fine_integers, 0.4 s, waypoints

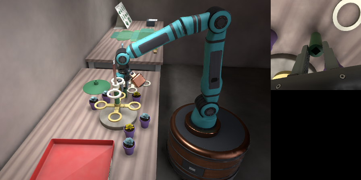R 630 -101 73, 0 1 -100, -92 -40 0, 26. Base. Camera 779 913 747, -18 -81 -56, -97 22 -1
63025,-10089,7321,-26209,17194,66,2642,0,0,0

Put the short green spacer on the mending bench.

62999,-10087,6764,-26206,17186,67,2051,-1,-6,0
